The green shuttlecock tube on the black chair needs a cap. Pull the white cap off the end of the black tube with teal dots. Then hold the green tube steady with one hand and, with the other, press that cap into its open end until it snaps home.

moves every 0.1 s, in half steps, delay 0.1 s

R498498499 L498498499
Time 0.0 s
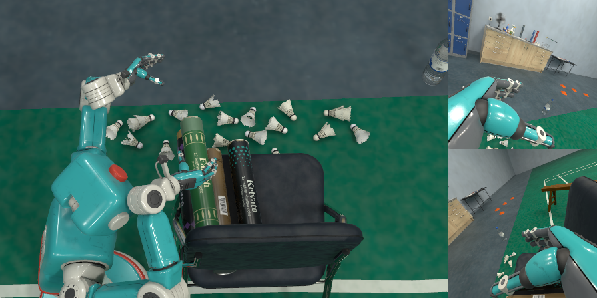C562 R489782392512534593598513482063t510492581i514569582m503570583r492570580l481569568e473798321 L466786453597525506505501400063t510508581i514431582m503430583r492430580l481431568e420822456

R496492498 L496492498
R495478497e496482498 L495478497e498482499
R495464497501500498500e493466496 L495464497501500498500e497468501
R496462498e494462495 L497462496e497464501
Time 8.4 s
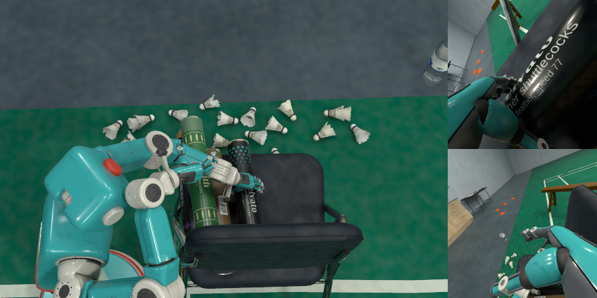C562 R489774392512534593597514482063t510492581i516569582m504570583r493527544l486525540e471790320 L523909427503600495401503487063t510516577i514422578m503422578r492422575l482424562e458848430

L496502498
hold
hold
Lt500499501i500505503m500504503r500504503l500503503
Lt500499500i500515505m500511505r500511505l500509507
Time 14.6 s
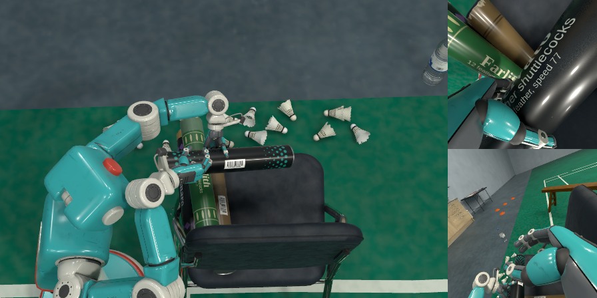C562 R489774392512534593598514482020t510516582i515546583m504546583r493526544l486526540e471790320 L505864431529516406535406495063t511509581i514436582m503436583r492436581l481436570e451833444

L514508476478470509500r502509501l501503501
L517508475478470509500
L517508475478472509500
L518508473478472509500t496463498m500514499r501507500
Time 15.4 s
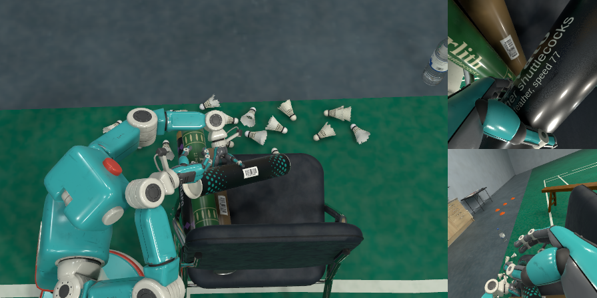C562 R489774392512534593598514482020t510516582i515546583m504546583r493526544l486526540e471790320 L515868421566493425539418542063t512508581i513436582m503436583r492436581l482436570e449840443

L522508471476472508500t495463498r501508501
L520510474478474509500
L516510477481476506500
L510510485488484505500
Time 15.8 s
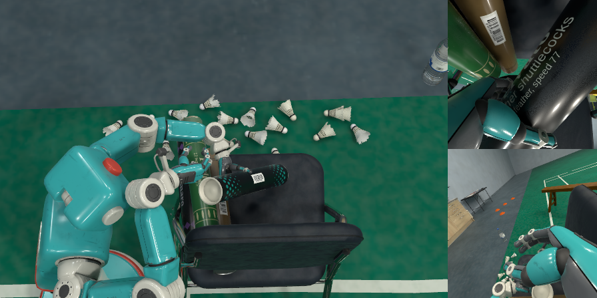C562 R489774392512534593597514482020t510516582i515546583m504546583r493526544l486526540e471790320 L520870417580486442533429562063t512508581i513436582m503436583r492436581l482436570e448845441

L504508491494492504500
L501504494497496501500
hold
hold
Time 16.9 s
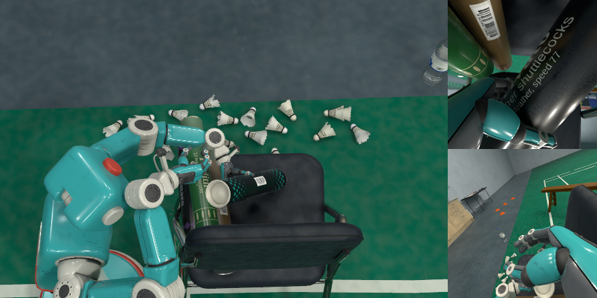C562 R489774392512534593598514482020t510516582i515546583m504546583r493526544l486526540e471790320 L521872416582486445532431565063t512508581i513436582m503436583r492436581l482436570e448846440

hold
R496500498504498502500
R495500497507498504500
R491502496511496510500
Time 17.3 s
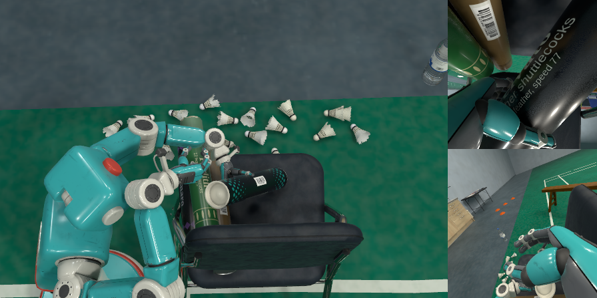C562 R489774392511533594598515484020t510516582i515546583m504546583r493526544l486526540e471791319 L521872416582486445532431565063t511508581i514435582m503435583r492436581l482435570e448846440

R487504496513492513500
R485508495519490516500
R482510496523488521500
R482510496527488522500
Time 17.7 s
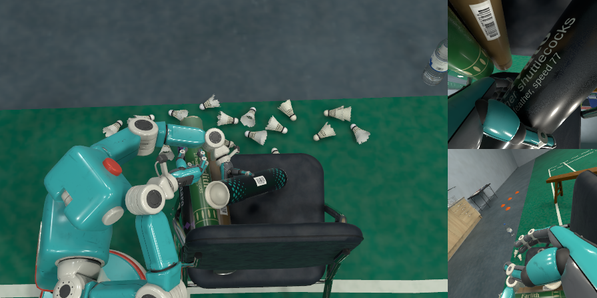C562 R486775391503522597596527491020t510516582i515546583m504546583r493526544l486526540e473795317 L521872416582486445532431565063t511508581i514435582m503435583r492436581l482435570e448846440

R480510495529488523500
R479510496526486524500
R479510496526486524500
R479510496527486522500
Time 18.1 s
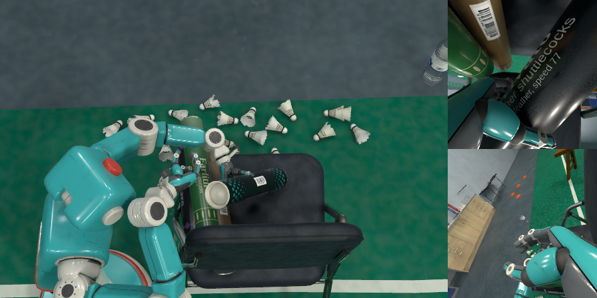C562 R481777391490499599589545510020t510516582i515546583m504546583r493526544l486526540e476802315 L521872416582486445532431565063t511508581i514435582m503435583r492436581l482435570e448846440

R479510496527486522500
R479510496526488524500
R478512496528488525500
R478512496529486523500
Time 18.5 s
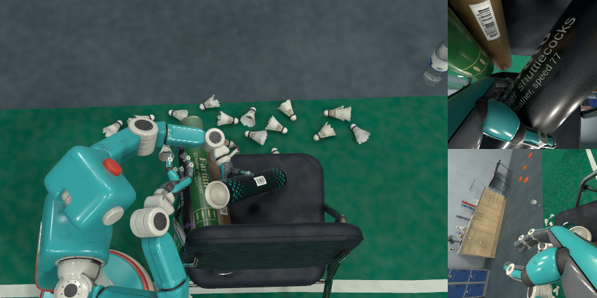C562 R478779390483480597579556525020t510516582i515546583m504546583r493526544l486526540e477810314 L521872416582486445532431565063t511508581i514435582m503435583r492436581l482435570e448846440

R479510496527486522500
R479510498527486522500
R479510498526486524500
R479510498526488524500
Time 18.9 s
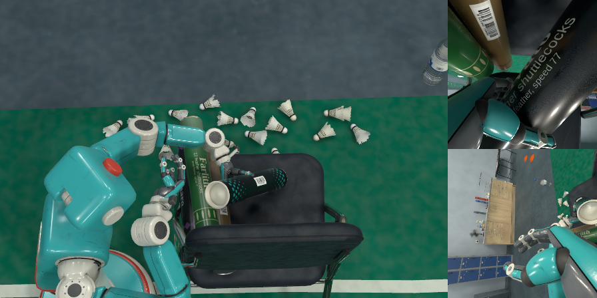C562 R474781390479458588565561545020t510516582i515546583m504546583r493526544l486526540e478820314 L521872416582486445532431565063t511508581i514435582m503435583r492436581l482435570e448846440

R479512498527488522500
R479512498527486522500
R479512501526484524500
R483514503523484525500
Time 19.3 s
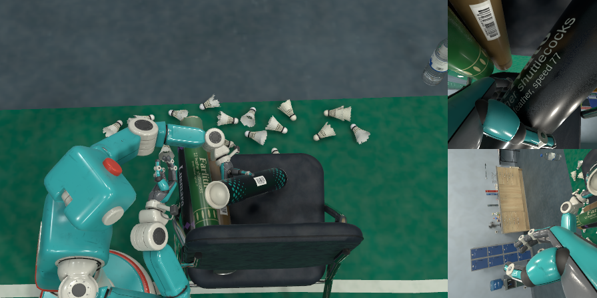C562 R470783389480438576549561562020t510516582i515546583m504546583r493526544l486526540e478831318 L521872416582486445532431565063t511508581i514435582m503435583r492436581l482435570e448846440

R486516506523484525500
R487516507521484524500e486552520 Lt497463498i500529498m501515499r500508501l500502501
R488516510521482524500e486542511
R488516510521482524500e481542511
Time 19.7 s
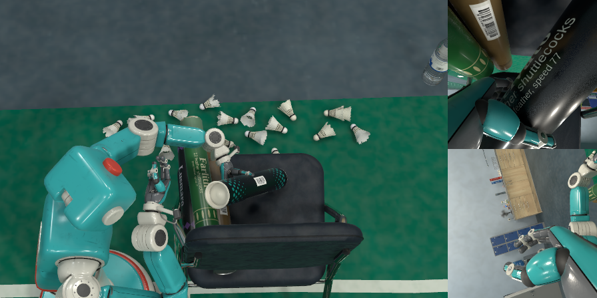C562 R467786391485423563529557577020t510516582i515546583m504546583r493526544l486526540e475842323 L521872416582486445532431565063t511508581i514435582m503435583r492435581l482435570e448846440

R487516509521482524500e475548519
R487516507521482524500e472550524
R489516508523482525500e470548523
R488516510523482525500
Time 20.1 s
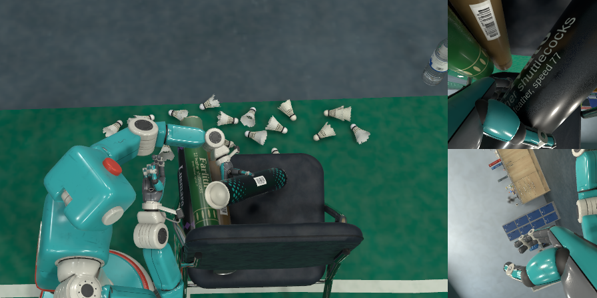C562 R466790393493412548508547588020t510516582i515546583m504546583r493526544l486526540e469852328 L521872416582486445532431565063t511508581i514435582m503435583r492435581l482435570e448846440

R488516510521482524500
R492516507521482524500
R495516506521482524500
R498514504523482525500
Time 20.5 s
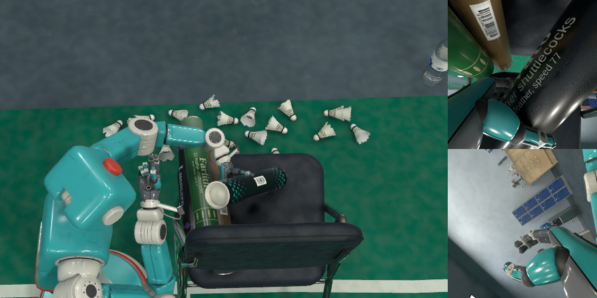C562 R464793394505406533488532594020t510516582i515546583m504546583r493526544l486526540e462860332 L521872416582486445532431565063t511508581i514435582m503435583r492435581l482435570e448846440

R502512501523482525500
R504512500523482525500
R506512501521482524500
R507512499522482522500
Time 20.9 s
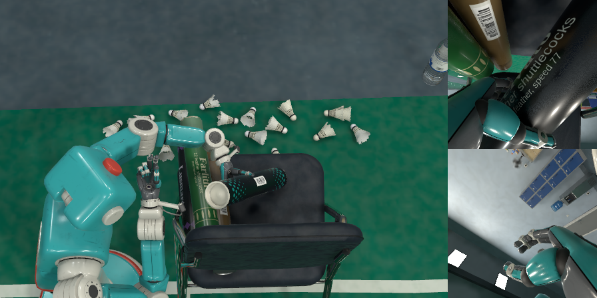C562 R466796395520404518471512595020t510516582i515546583m504546583r493526544l486526540e458863333 L521872416582486445532431565063t511508581i514435582m503435583r492435581l482435570e448846440

R508510497524482523500
R508510497523482525500
R507510499522484522500
R503506499513490513500
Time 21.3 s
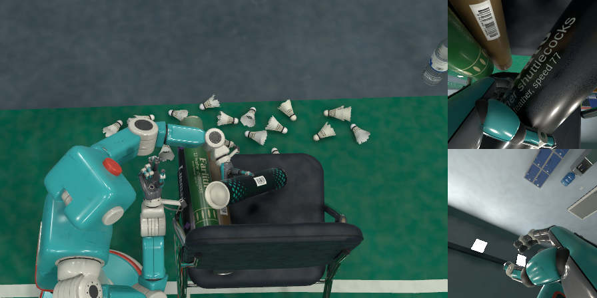C562 R469799394535407506459490591020t510516582i515546583m504546583r493526544l486526540e457864333 L521872416582486445532431565063t511508581i514435582m503435583r492435581l482435570e448846440

R499500497504496504500
hold
hold
R501504498511492510500
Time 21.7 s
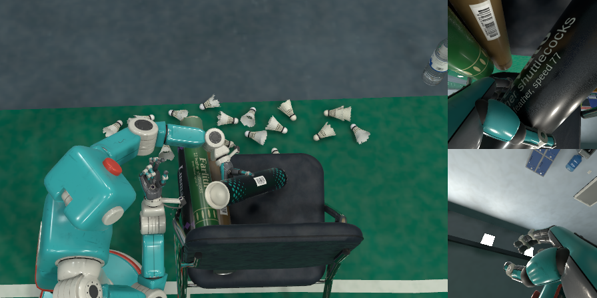C562 R469799394539408503456484589020t510516582i515546583m504546583r493526544l486526540e457864333 L521872416582486445532431565063t511508581i514435582m503435583r492435581l482435570e448846440

R505508498519486521500
R507510499523482525500
R508510497524482523500 Lr501508501l501502501
R508508497524482523500e511490505
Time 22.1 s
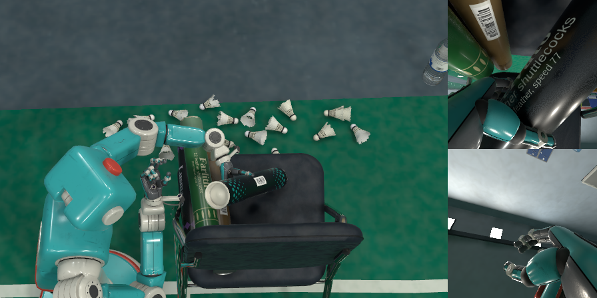C562 R471802394552415496451466580020t510516582i515546583m504546583r493526544l486526540e456864335 L521872416582486445532431565063t511508581i514435582m503435583r492435581l482435570e448846440

R508508497523482525500e518486504
R508510497523482525500e518486504
R508510497524482523500e514486507
R508510497524482523500e514484507
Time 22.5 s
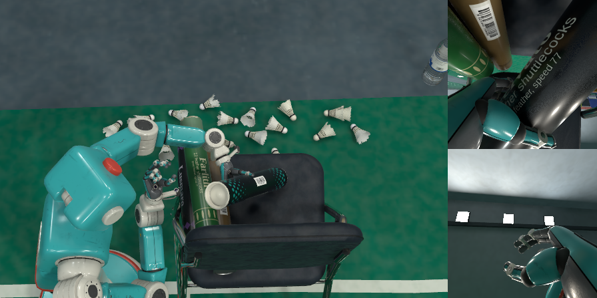C562 R474804394568427490449444566020t510516582i515546583m504546583r493526544l486526540e459861337 L521872416582486445532431565063t511508581i515435582m504435583r492435581l483435569e448846440

R508510497523482525500e516484508
R509508496523482525500e515484510
R509508496523482525500e515484510
R508508497523482525500e513484509
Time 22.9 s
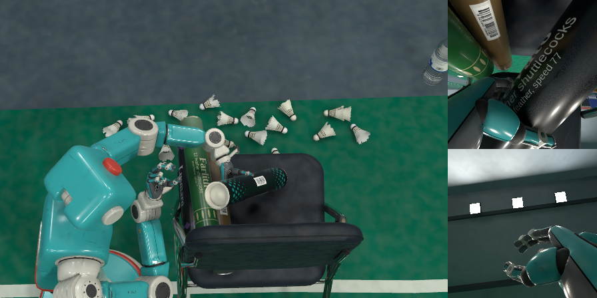C562 R476807394581443489454425548020t510516582i515546583m504546583r493526544l486526540e462858339 L521872416582486445532431565063t511508581i515435582m504435583r492435581l483435569e448846440

R508508497523482525500e513484511
R509510496521482524500e513482509
R509512496521484524500e513482506
R507514495521484526500e511484505 Lt498464498r501507501l499503501
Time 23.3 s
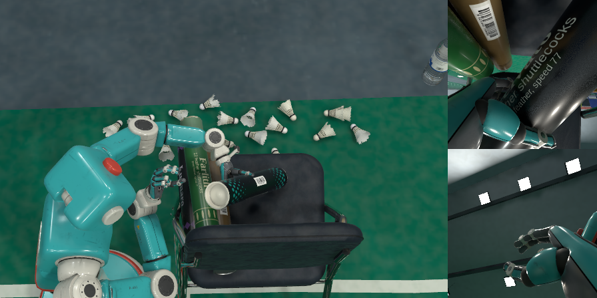C562 R479810393592460493464411529020t510516582i515546583m504546583r493526544l486526540e464855341 L521872416582486445532431565063t511508581i515435582m504435583r492435581l483435569e448846440

R506516492520482528500e510488503
R506520492516482530500e501500498
R506524492513484531500e493510496 Lt498464498l500497498
R504526491513484531500e498506495
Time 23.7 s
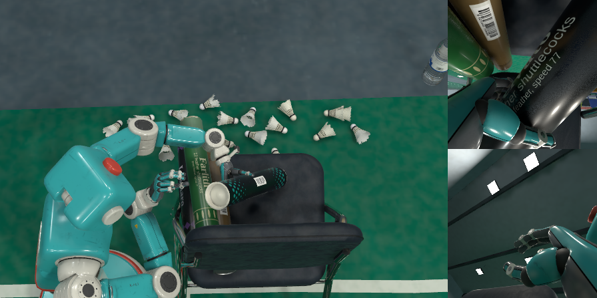C562 R481814393598482501482403514020t510516582i515546583m504546583r493526544l486526540e465854341 L521872416582486445532431565063t511508581i515435582m504435583r493435581l482435569e448846440

R504526491512482530500e500504491
R506526492512482530500e495510488 Ll499497499
R506526492513484531500e492512489
R506528492512484533500e500504487
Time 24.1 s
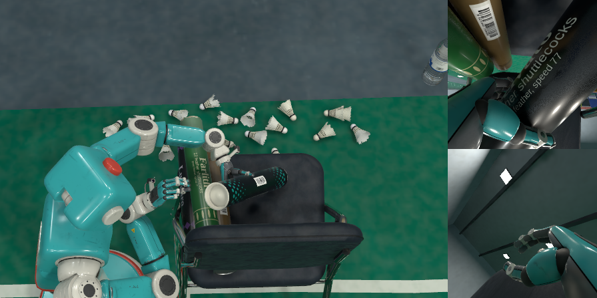C562 R483821392599504513504400504020t510516582i515546583m504546583r493526544l486526540e464856339 L521872416582486445532431565063t511507581i515435582m504435583r493434581l482431567e448846440

R504528491511482532500e504502484 Lt499464498l500502501
R504526491512482530500e498508481
R506526492513484531500e494512481
R506526492513484531500
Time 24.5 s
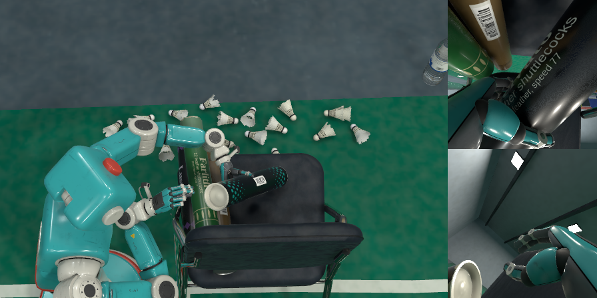C562 R484828390593525527527404497020t510516582i515546583m504546583r493526544l486526540e463858335 L521872416582486445532431565062t511507581i515435582m504435583r493434581l482432568e448846440

R506528492512482530500
R507528490512482530500
R506526492512484530500
R505522494510486525500
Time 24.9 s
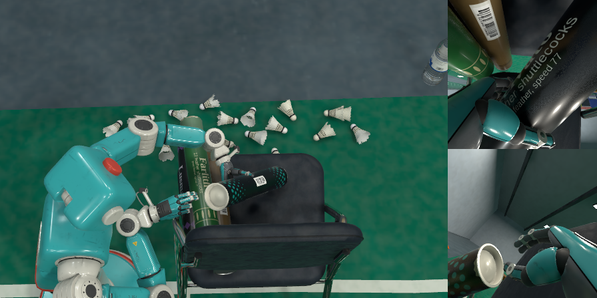C562 R486834389581543541549413494020t510516582i515546583m504546583r493526544l486526540e461861330 L521872416582486445532431565063t511507581i515435582m504435583r493434581l482432568e448846440

R505518494508490520500
R503512495506494514500
R502506496503496508500
R499502497500498504500
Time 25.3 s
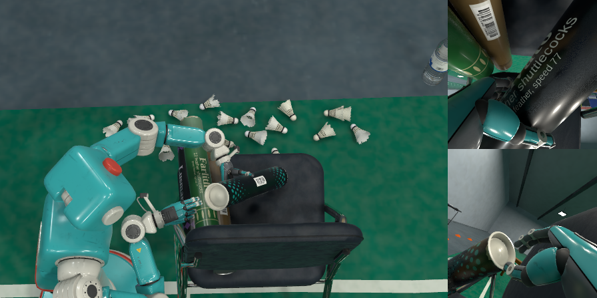C562 R487838389571551549561421494020t510516582i515546583m504546583r493526544l486526540e460862328 L521872416582486445532431565063t511507581i515435582m504435583r493434581l482432568e448846440

Lt501464498i498531497m499516499l500499499
R498498499
hold
hold
